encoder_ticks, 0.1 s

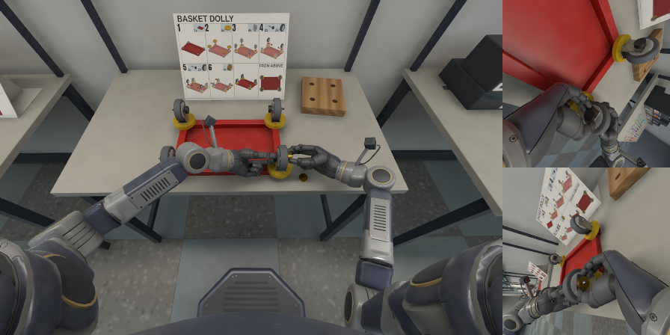R joints 65 9 -47 88 82 -76 27, 471 -122 86, -3 100 0, 92 3 -39, 30, tips 15 24 124, 24 68 126, 6 71 125, -10 40 66, -22 39 60. L joints 47 44 -92 95 72 -41 115, 469 -60 86, 4 -100 0, -42 -2 91, 29, tips 15 -25 124, 24 -68 125, 7 -69 125, -10 -40 66, -21 -39 59. Torso joints 552. Base. Head 0 57. Camera 103 0 599, 54 0 -84, 0 -100 0
2782,2151,1512,3054,2977,1183,2355,30,15,24,124,24,68,126,6,71,125,-10,40,66,-22,39,60,2580,2546,1005,3131,2868,1578,3356,29,15,-25,124,24,-68,125,7,-69,125,-10,-40,66,-21,-39,59,552,0,0,2048,2049,2698

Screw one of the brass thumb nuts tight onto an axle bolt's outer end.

2782,2151,1511,3054,2977,1183,2355,20,15,28,124,24,61,125,6,67,125,-10,41,66,-21,40,60,2579,2545,1006,3131,2868,1579,3357,20,15,-29,124,24,-64,125,7,-64,125,-10,-40,66,-21,-40,59,552,0,0,2048,2049,2698
